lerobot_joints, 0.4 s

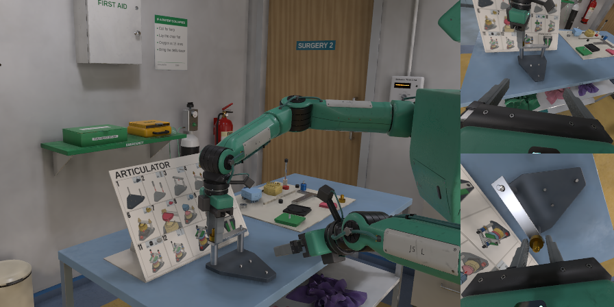R joints 92 4 -108 64 -81 75 24, 683 32 98, 1 -1 -100, -57 82 -2, 35. L joints 46 78 -70 136 59 -20 8, 466 194 156, 50 -71 -50, -82 -57 -1, 110. Torso joints 696. Base. Camera 537 1056 540, 10 -97 -21, -99 -11 3
{"right_j1.pos": 91.8, "right_j2.pos": 4.3, "right_j3.pos": -107.9, "right_j4.pos": 64.0, "right_j5.pos": -81.4, "right_j6.pos": 74.9, "right_j7.pos": 23.6, "right_grip.pos": 31, "left_j1.pos": 46.3, "left_j2.pos": 78.0, "left_j3.pos": -69.8, "left_j4.pos": 135.5, "left_j5.pos": 59.4, "left_j6.pos": -20.4, "left_j7.pos": 8.5, "left_grip.pos": 100, "t1.pos": 695.8, "forward.pos": 0.0, "left.pos": 0.0, "turn_left.pos": 0.0}

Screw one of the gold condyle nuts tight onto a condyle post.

{"right_j1.pos": 91.0, "right_j2.pos": 4.4, "right_j3.pos": -106.4, "right_j4.pos": 63.6, "right_j5.pos": -82.5, "right_j6.pos": 76.1, "right_j7.pos": -24.6, "right_grip.pos": 31, "left_j1.pos": 46.3, "left_j2.pos": 78.0, "left_j3.pos": -69.8, "left_j4.pos": 135.5, "left_j5.pos": 59.4, "left_j6.pos": -20.4, "left_j7.pos": 8.5, "left_grip.pos": 100, "t1.pos": 695.6, "forward.pos": -0.1, "left.pos": -0.1, "turn_left.pos": 0.0}
